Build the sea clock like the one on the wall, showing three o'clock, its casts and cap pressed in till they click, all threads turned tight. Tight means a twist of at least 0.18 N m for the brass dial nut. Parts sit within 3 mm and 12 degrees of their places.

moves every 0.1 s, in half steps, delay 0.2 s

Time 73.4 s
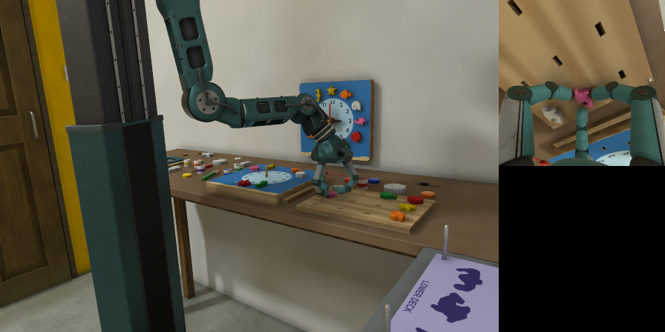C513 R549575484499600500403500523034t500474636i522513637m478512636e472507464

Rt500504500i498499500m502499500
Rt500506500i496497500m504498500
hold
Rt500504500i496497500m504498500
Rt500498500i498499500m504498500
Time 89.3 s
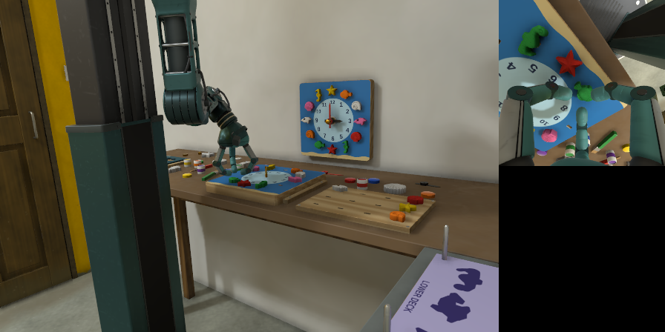C513 R484564518500600500406500535032t500475636i521512635m480512636e462507459

R593482472500494500500
R602494468500494500500t500501500
R607500470
R607502470500496498500
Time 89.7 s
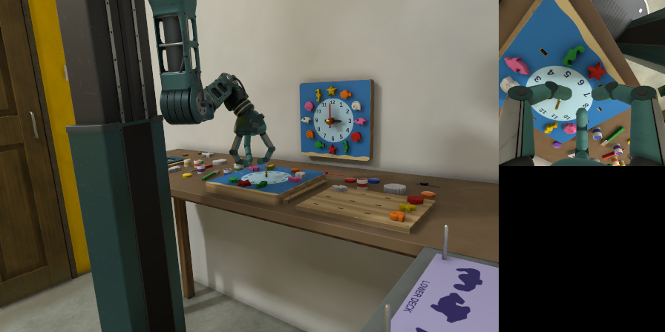C513 R499557514499600500406499533033t500475637i521512636m478512636e461507458

R605502470500494498500
R604502468500494498500
R607500470500494498500
R607500470500494498500
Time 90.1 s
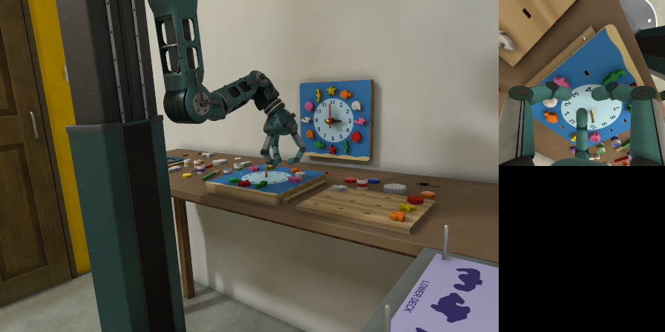C513 R521557507499600500404499530033t500475636i521512636m478512636e463507461

R607500470500494498500
R605502470500494498500
R595508474
R582516478500496498500
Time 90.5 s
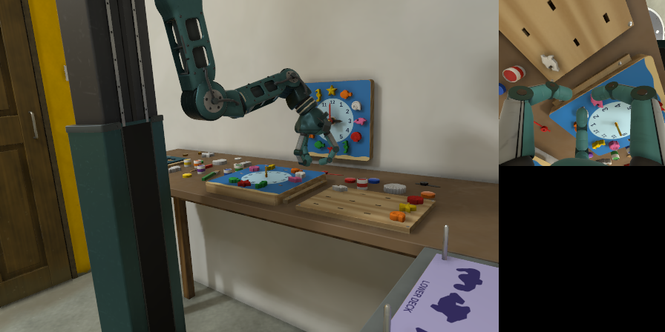C513 R543557501499600500403499526033t500475636i521512636m478512636e472507467

R556530483
R533542491
R514546496
R504538499
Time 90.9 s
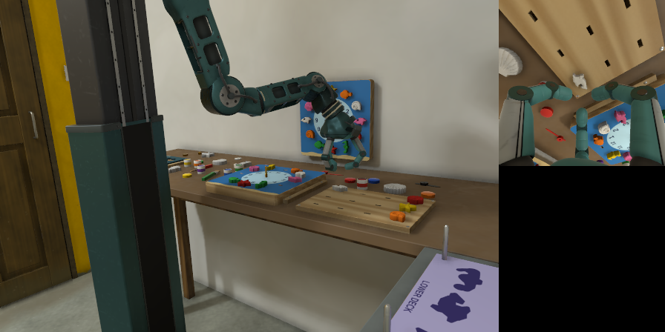C513 R558562496499600500403499523033t500475636i521512636m478512636e482504470

R500526500
R500512500
hold
hold
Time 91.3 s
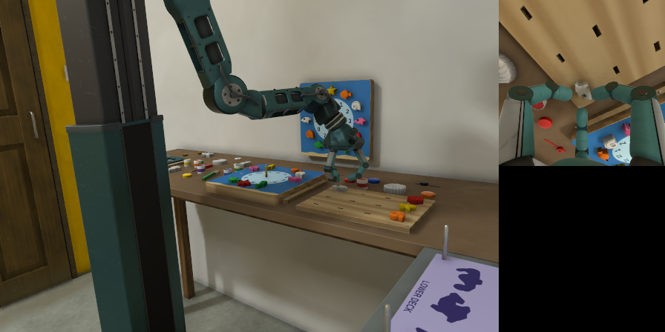C513 R560569496500600500403500523033t500475636i521512636m478512636e484504471

R500512500
R500522500
R500526500
R500524500
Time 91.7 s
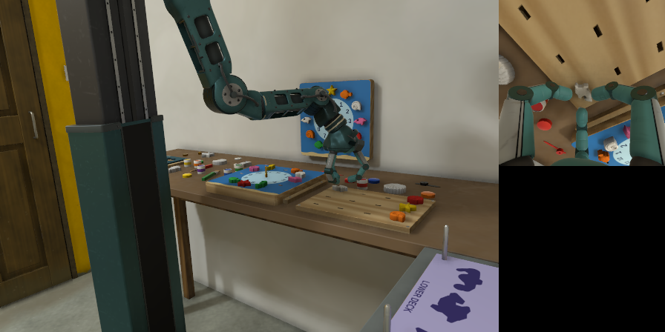C513 R560571496500600500403500523033t500475636i521512636m478512636e484504471

R500516500
hold
hold
Rt500503500i498499500m502499500
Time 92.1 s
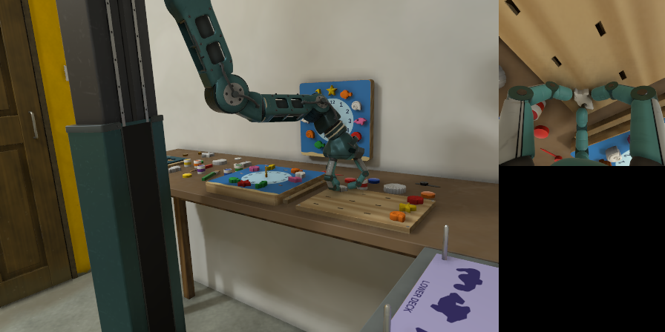C513 R560575496500600500403500523033t500475636i521512636m478512636e485504471

Rt500505500i496498500m504498500
hold
Rt500504500i496498500m504498500
Rt500503500i496498500m504498500
Rt500500499i497499499m502499499
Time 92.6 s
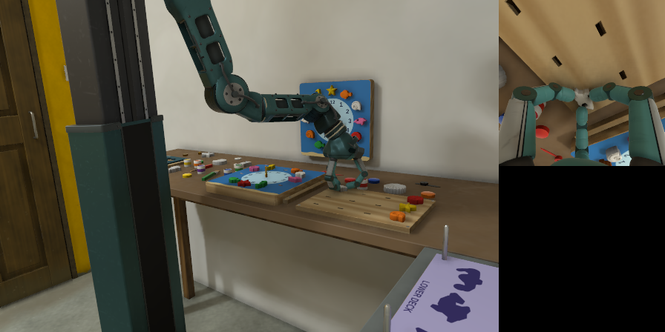C513 R560575496500600500403500523026t500479636i519511636m482511636e485504471

Rt500503496i493496495m505497496
Rt500506494i490494492m508495493
R500498500
R502484500t500505497i491495494m507496496
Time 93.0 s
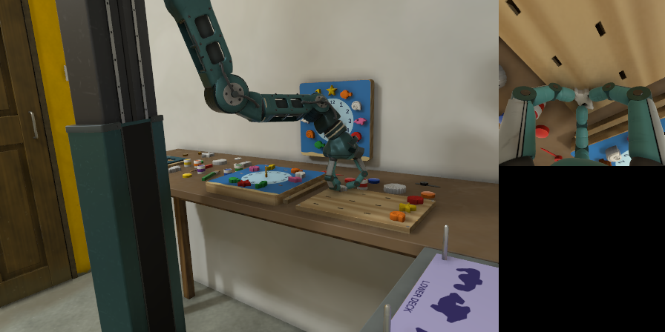C513 R560575496500600500403500523024t500479636i518511637m483510636e485504471

R500466500t500504498i493496495m505497497
R500440500
R494420503
R476420516i492495494
